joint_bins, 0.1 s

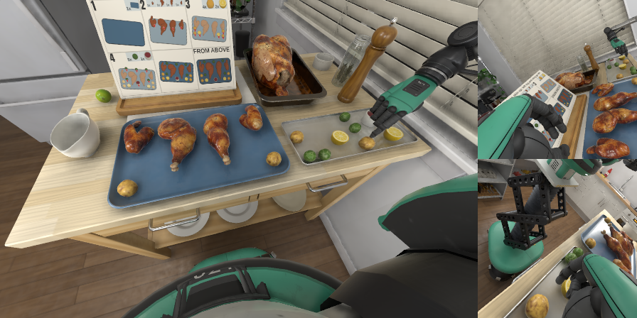R joints 36 86 -29 77 120 -107 -114, 348 -510 79, 0 0 -100, -30 95 0, 35, tips 15 12 124, 15 81 126, 6 43 74, -10 40 66, -22 39 59. L joints 119 65 -103 63 -26 83 120, 530 342 279, 0 -44 -90, -43 81 -39, 14, tips 15 -32 124, 24 -62 125, 6 -61 125, -10 -40 66, -22 -39 60. Torso joints 270. Base. Head -14 49. Camera 116 -19 413, 55 -16 -82, -25 -97 2

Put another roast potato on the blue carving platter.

127 127 127 127 127 129 126 93 128 128 128 128 128 128 128 128 128 128 128 128 128 128 128 128 128 128 128 128 128 128 37 128 128 128 128 128 128 128 128 128 128 128 128 128 128 128 128 128 128 128 128 128
